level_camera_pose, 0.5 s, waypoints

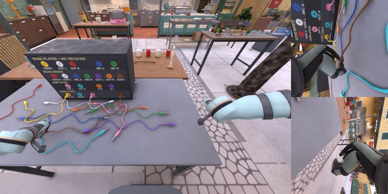R 333 407 305, 53 85 7, -4 -6 100, 14, tips 14 21 90, 14 58 91, 5 37 62. L -528 488 229, -53 85 6, -3 6 -100, 3, tips 15 -27 90, 15 -49 92, 5 -36 55. Base. Head 0 35. Camera 525, 0 71 71, 100 0 0
R583602326553585507496494600014t500500500i500500500m500500500 L368622307447585506497506400003t500500500i500500500m500500500 B500500500 E500500

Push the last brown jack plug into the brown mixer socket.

Ri500501500 L387605315451584521468505405000t502483491i503517490m500499498 E499500
